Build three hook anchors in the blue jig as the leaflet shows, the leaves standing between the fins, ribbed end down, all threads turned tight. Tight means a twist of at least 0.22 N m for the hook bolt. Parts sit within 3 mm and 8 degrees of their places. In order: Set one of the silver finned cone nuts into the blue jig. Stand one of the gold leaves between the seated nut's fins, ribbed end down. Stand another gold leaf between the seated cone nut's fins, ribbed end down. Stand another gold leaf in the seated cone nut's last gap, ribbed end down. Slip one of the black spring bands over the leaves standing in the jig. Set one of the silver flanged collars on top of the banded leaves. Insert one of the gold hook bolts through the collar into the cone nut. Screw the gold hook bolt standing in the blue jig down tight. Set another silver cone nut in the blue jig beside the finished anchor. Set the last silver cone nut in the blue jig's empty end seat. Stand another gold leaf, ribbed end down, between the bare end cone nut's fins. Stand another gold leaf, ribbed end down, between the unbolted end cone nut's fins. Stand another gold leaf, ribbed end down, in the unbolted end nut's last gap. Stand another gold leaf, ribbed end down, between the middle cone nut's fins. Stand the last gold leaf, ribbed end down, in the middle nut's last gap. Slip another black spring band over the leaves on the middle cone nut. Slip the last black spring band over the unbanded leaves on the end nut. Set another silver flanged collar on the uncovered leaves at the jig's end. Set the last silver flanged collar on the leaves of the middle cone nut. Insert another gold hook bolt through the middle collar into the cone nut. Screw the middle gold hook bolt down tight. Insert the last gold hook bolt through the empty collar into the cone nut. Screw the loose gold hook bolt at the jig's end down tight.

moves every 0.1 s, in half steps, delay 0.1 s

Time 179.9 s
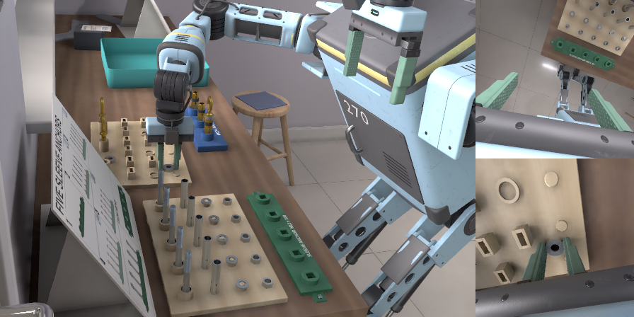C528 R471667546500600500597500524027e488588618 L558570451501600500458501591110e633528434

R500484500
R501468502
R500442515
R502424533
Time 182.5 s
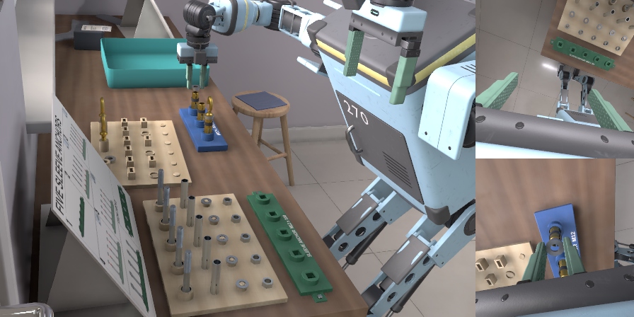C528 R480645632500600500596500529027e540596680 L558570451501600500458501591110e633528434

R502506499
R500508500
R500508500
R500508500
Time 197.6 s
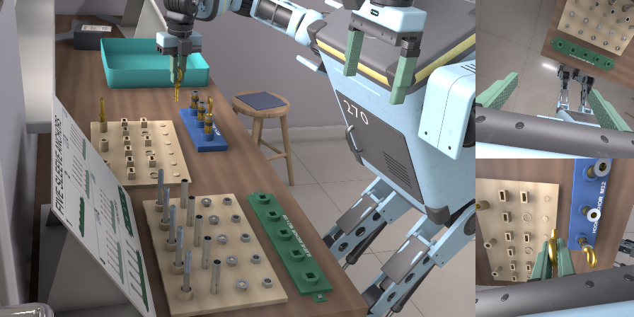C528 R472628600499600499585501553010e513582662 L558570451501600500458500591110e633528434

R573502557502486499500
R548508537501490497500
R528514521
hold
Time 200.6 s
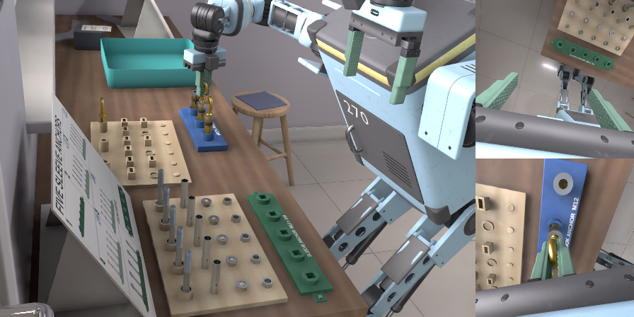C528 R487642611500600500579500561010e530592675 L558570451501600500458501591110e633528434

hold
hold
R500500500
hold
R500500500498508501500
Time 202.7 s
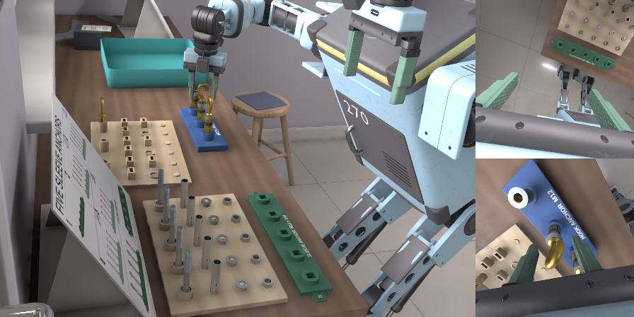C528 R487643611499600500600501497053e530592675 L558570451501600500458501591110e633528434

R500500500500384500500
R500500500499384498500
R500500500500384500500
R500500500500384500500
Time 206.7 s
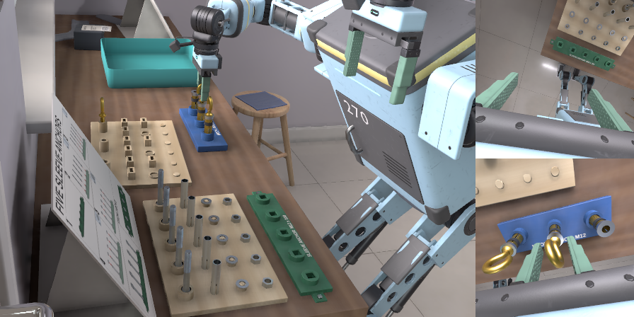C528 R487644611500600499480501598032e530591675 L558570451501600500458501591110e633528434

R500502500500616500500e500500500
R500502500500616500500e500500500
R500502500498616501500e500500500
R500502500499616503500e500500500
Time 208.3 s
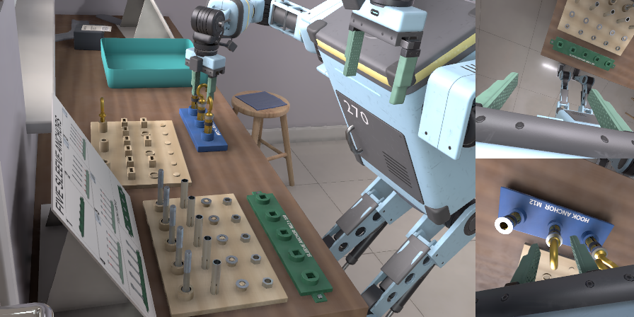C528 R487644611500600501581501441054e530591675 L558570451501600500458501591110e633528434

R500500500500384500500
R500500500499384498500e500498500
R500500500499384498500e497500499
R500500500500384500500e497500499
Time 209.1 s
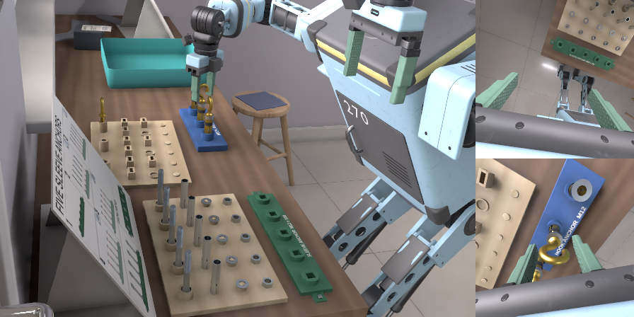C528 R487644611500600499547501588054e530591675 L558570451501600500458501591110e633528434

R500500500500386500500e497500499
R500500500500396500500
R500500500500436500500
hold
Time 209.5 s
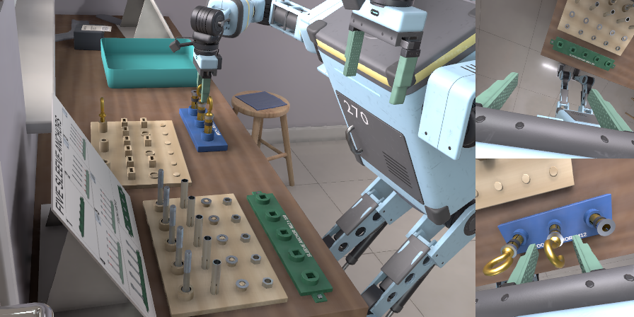C528 R487644611500600499467501594054e530591675 L558570451501600500458501591110e633528434

hold
R500500500502508499460
R500500500500548500460
R500500500500590500460
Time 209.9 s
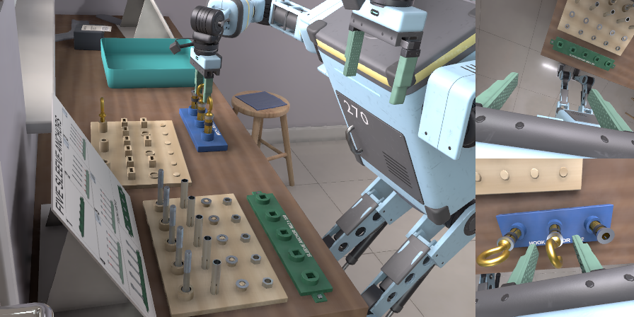C528 R487644611500600500459500591054e530591675 L558570451501600500458501591110e633528434

R500502500500610500461
R500502500500614500500
R500500500500616500500
R500500500500616500500
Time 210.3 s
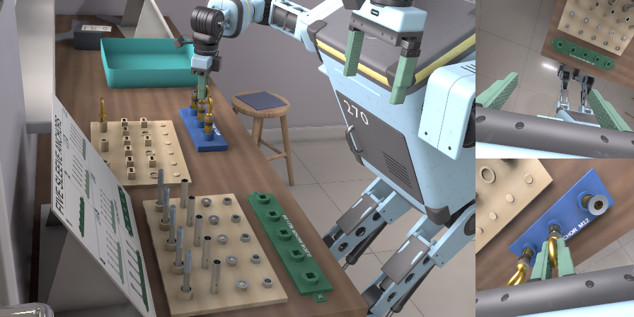C528 R487644611500600500531500595010e530591675 L558570451501600500458501591110e633528434

R500500500501616502500
R500500500501616502500
R500500500501616502500
R500500500500616500500
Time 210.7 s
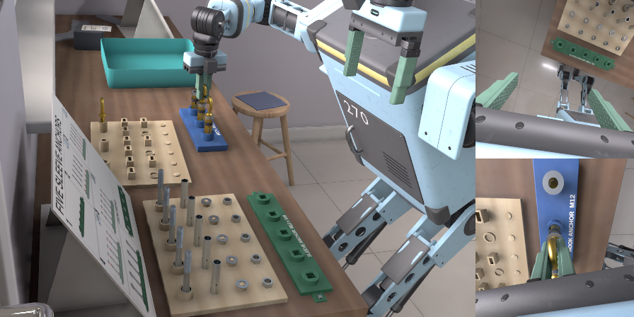C528 R487644611500600500592500539010e530591675 L558570451501600500458501591110e633528434

R501500502500616500500
R501500502501616502500
R501500502501616502500
R501500502500616500500
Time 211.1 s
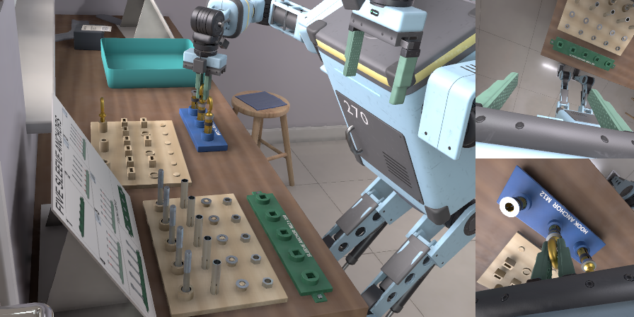C528 R487644611499600500590500456010e530591675 L558570451501600500458501591110e633528434

R500500500500580500540
R500500500502494499540
R500500500502418499536
R500500500502388499500
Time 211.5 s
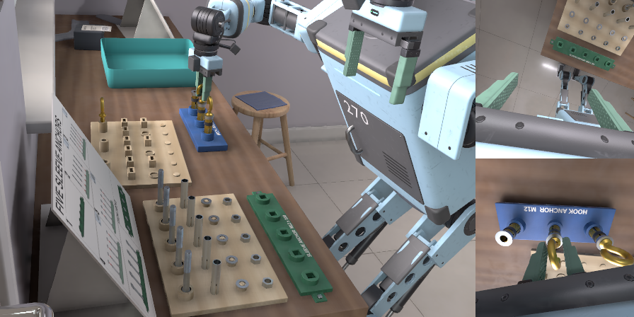C528 R487644611500600500560500420032e530591675 L558570451501600500458501591110e633528434

R500500500500384500500
R500500500500384500500
R500500500500384500500
R500500500499386498500
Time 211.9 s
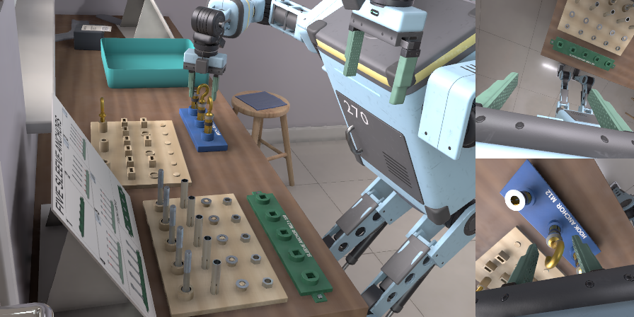C528 R487644611499600500600501491054e530590675 L558570451501600500458501591110e633528434

R500500500499386498500
R500500500500384500500
R500500500500384500500
R500500500502384499500
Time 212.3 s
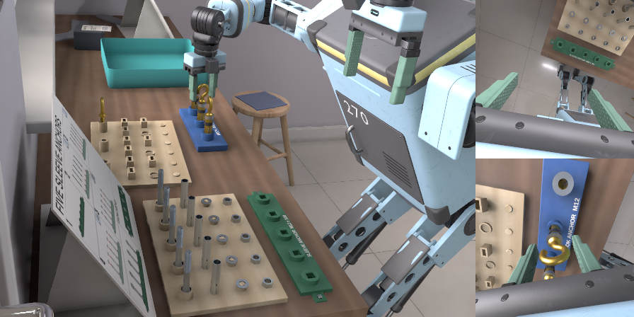C528 R487644611500600499572501569054e530590675 L558570451501600500458501591110e633528434

R500500500502384499500
R500500500500384500500
R500500500499386498460
R500500500500444500460
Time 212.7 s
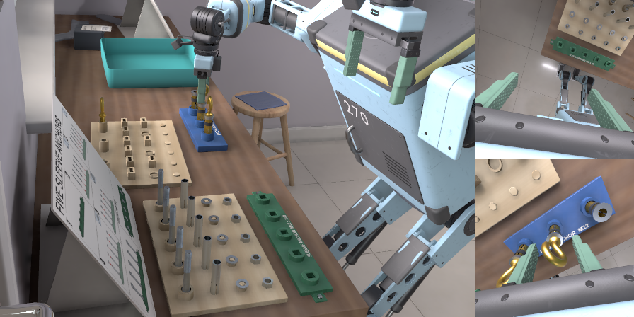C528 R487644611500600499495501600054e530590675 L558570451501600500458501591110e633528434

R499500498500536500460
R500500500500596500464
R500502500500614500500
R500502500500616500500
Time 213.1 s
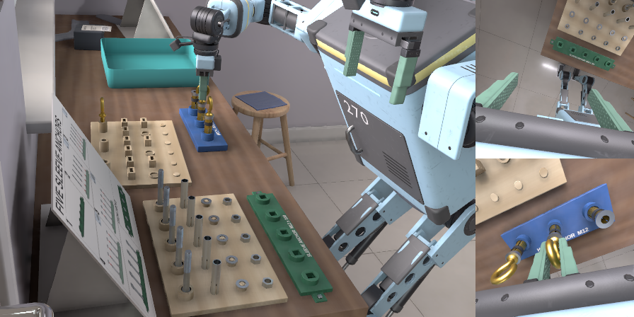C528 R487644611500600499503501600010e530590675 L558570451501600500458501591110e633528434

R500502500500616500500
R500502500500616500500
R500502500501616502500
R500502500501616502500
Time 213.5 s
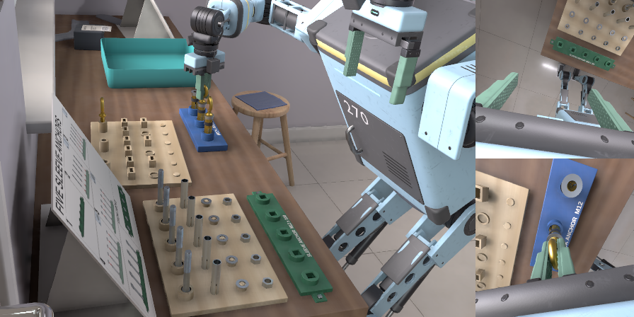C528 R487644611500600499577500564010e530590675 L558570451501600500458501591110e633528434

R500502500501616502500
R500502500500616500500
R500502500500614500500
R500502500500616500500
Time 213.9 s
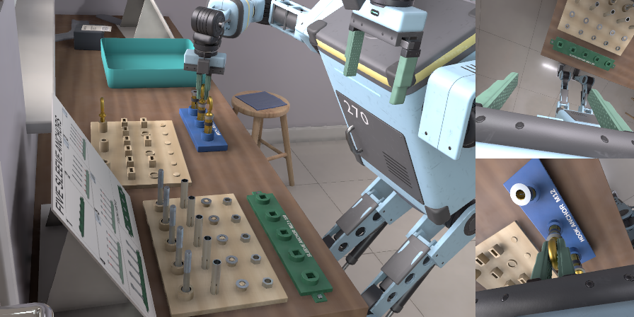C528 R487644611500600500599500483010e530590675 L558570451501600500458501591110e633528434

R501502502501616502500
R501502502501606502540
R501500502500530500540
R498500501500442500540
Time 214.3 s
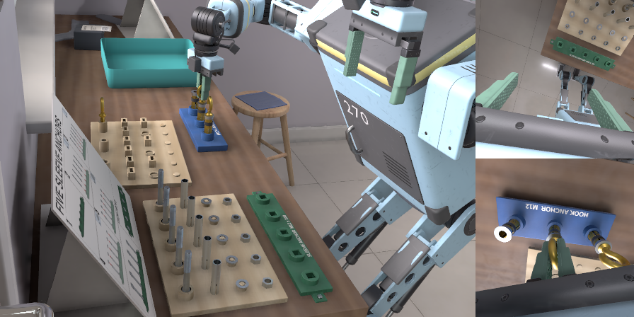C528 R487644611499600500555501416012e530590675 L558570451501600500458501591110e633528434

R498498501500394500528
R500500500502384499500
R500500500502384499500
R499500498500384500500
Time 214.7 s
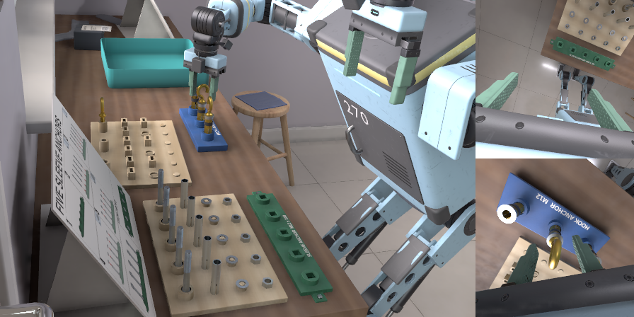C528 R487644611499600500593501462054e530590675 L558570451501600500458501591110e633528434

R500500500499386498500e500502500
R502500499499386498500
R500500500500384500500
R500498500500384500500
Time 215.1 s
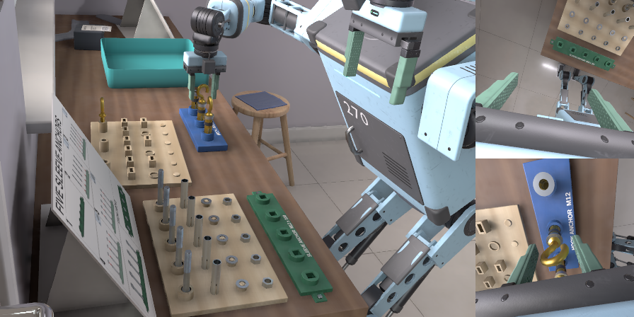C528 R487644611500600499590500545054e530590675 L558570451501600500458501591110e633529434

R500500500502384499500
R500500500502384499500
R500500500500384500500
R500500500499384498500
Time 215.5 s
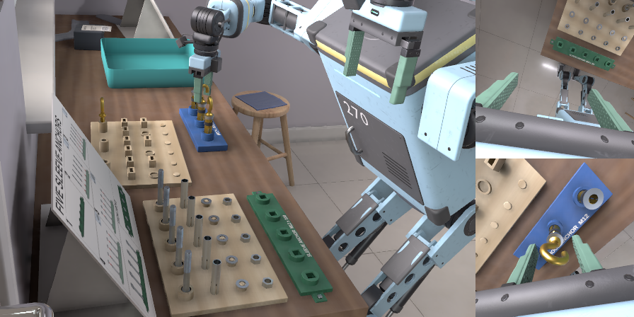C528 R487644611500600500525500597054e530590675 L558570451501600500458501591110e633529434

R500500500499414498460
R500502500500498500460
R500502500501576502460
R500502500500610500464
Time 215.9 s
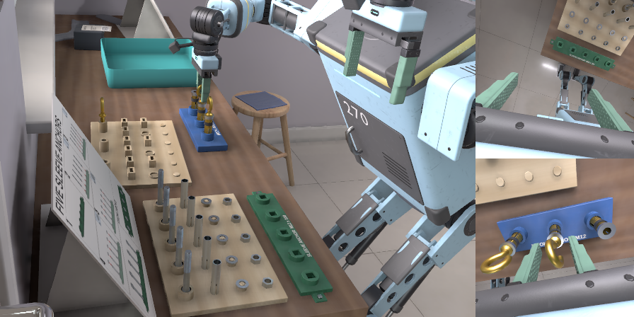C528 R487644611500600499475501597036e530590675 L558570451501600500458501591110e633529434

R500500500500616500500
R500500500500616500500
R500500500500616500500e500500500
R500500500501616502500
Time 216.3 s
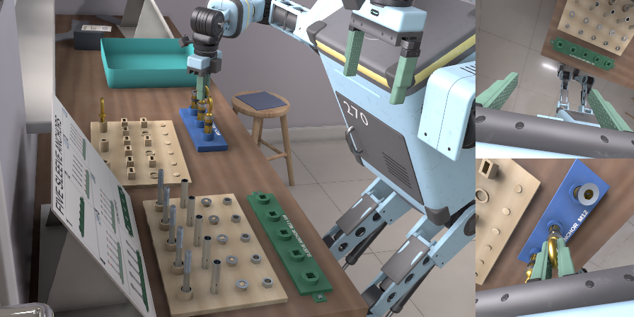C528 R487644611500600500555500584010e530590675 L558570451501600500458501591110e633529434

R500500500501616502500
R500500500501616502500
R500500500500616500500
R500500500500616500500
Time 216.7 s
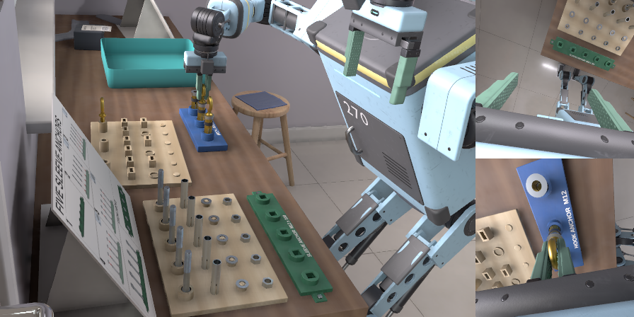C528 R487644611500600500599500513010e530590675 L558570451501600500458501591110e633529434

R501500502501616502500
R501500502501616502500
R501500502501616502500
R501500502500590500500
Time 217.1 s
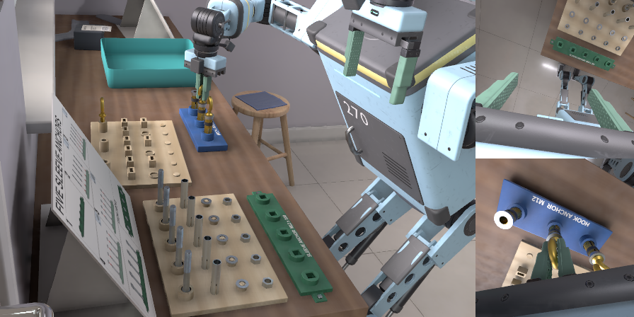C528 R487644611499600500575500434010e530590675 L558570451501600500458501591110e633529434

R500500500500544500500
R500500500502512499500
hold
hold
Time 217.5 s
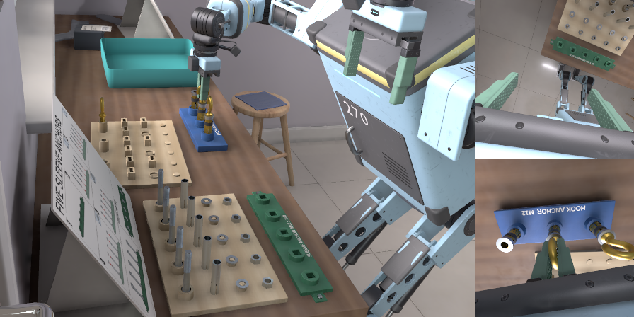C528 R487644611500600500542500409010e530590675 L558570451501600500458501591110e633529434

R501500502500452500540
R501498502500404500540
R500498500500386500535
R500500500502386499500
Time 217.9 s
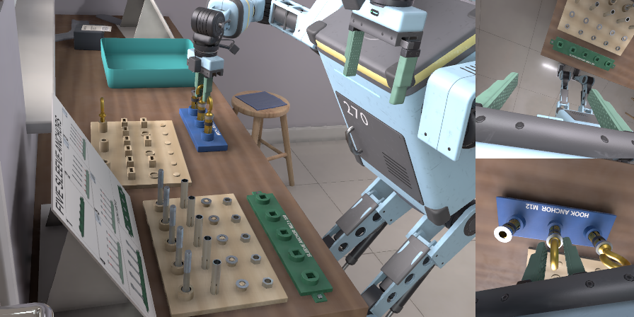C528 R487644611499600500570501429034e530590675 L558570451501600500458501591110e633529434

R500500500502384499500
R500500500499384498500
R500500500499384498500
R500500500500384500500
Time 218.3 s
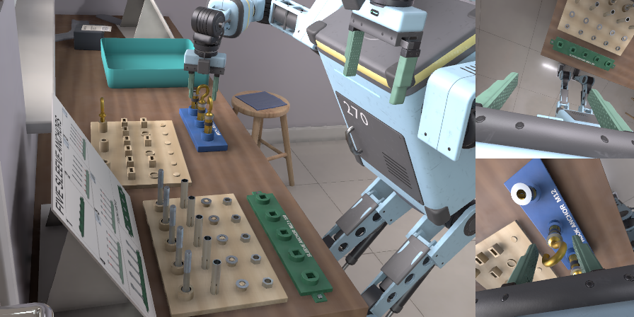C528 R487644611499600500600501506054e530590675 L558570451501600500458501591110e633529434

R500500500500384500500
R500500500500386500500
R500500500500386500500
R500500500502384499500
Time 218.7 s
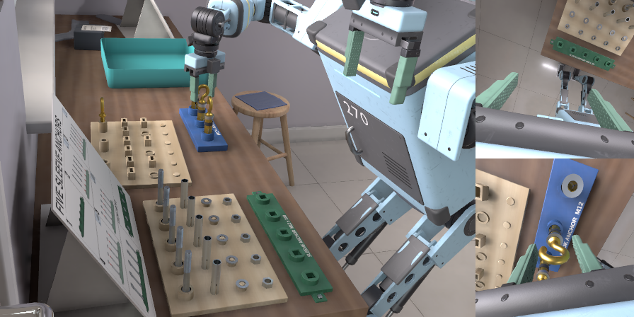C528 R487644611500600499561501579054e530589675 L558570451501600500458501591110e633529434

R500500500502384499500
R500500500499384498500
R500500500499420498460
R500502500500508500460
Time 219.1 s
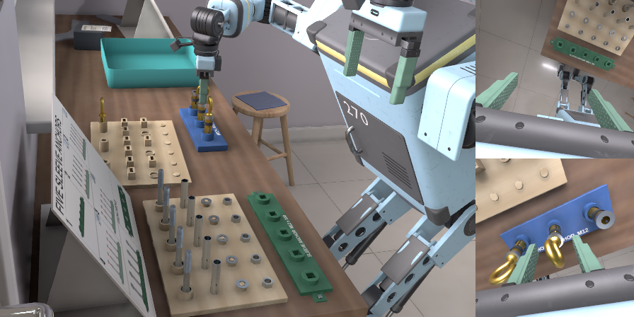C528 R487644611500600499480501598054e530589675 L558570451501600500458501591110e633529434

R500502500501582502460
R500500500501612502467
R500500500500616500500
R500500500500616500500
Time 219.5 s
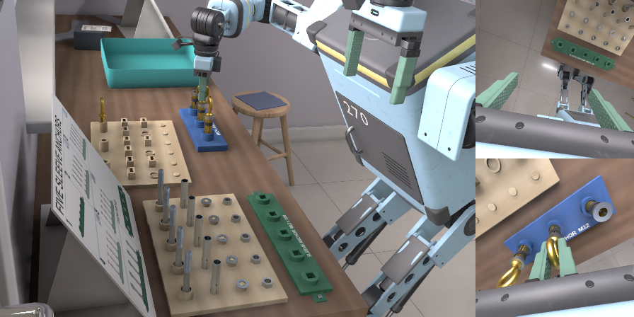C528 R487644611500600500518500598010e530589675 L558570451501600500458501591110e633529434

R500500500500616500500
R500500500500616500500
R500500500501616502500
R500500500501616502500
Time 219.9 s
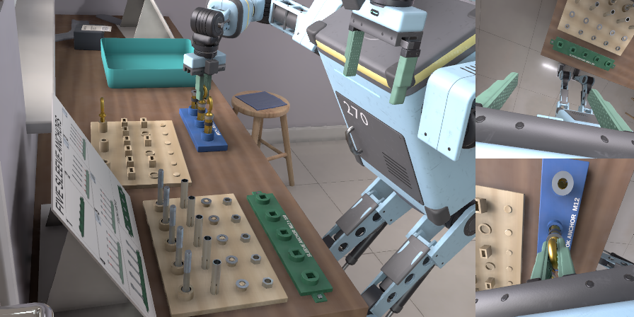C528 R487645611500600500586500551010e530590675 L558570451501600500458501591110e633529434

R500500500501614502500
R500500500500614500500
R501500502500616500500
R501500502501616502500
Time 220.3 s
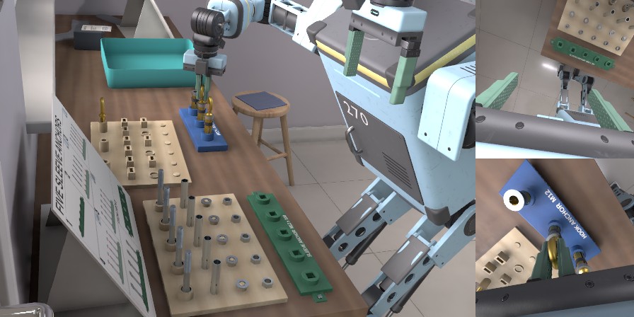C528 R487645611500600500595500470010e530590675 L558570451501600500458501591110e633529434

R501500502501616502540
R501500502500556500540
R500500500500466500536
R500498500502404499500
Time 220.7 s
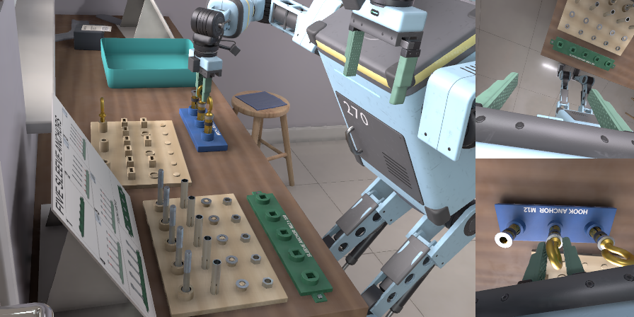C528 R487645611500600500554500416032e530589675 L558570451501600500458501591110e633529434

R500498500502386499500
R500500500500384500500
R500500500500384500500e501502502
R500500500499384498500
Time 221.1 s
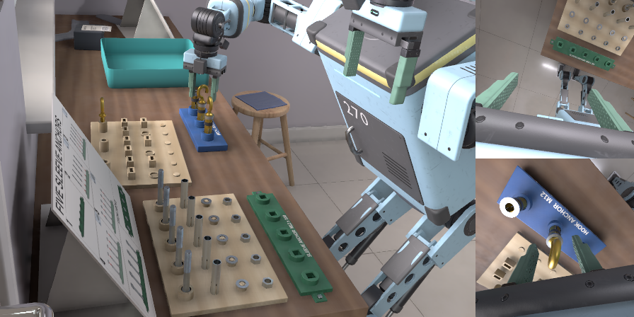C528 R487644611499600500597501476054e530589675 L558570451501600500458501591110e633529434

R499500498499384498500
R500500500500386500500
R500500500500386500500
R500500500500384500500
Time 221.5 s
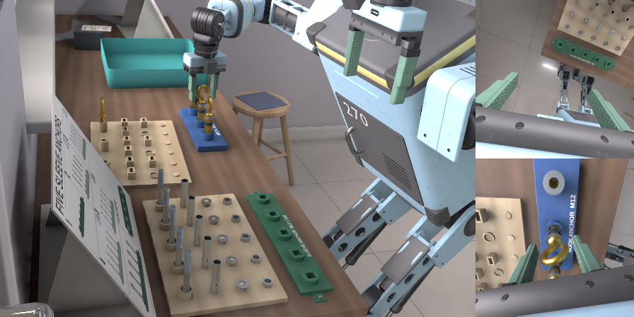C528 R487645611499600499582501558054e530589675 L558570451501600500458501591110e633529434

R500500500500384500500
R500500500502384499500
R500500500502384499500
R500502500499394498460
